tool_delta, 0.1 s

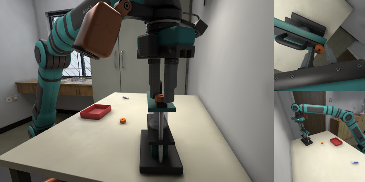R 50 71 284, 0 100 0, 55 0 -84, 31. Camera 1090, 0 22 98, 100 2 0

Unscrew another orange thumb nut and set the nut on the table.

R500500502500500500500
